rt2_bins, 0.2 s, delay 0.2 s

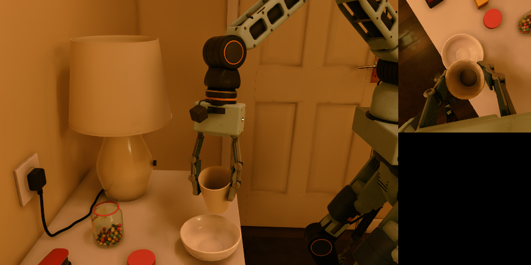R 555 336 935, 4 17 -98, 96 -27 -1, 66. Camera 566 958 1296, 3 -93 -35, -100 -4 1

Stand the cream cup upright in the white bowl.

0 131 138 126 148 119 99 152
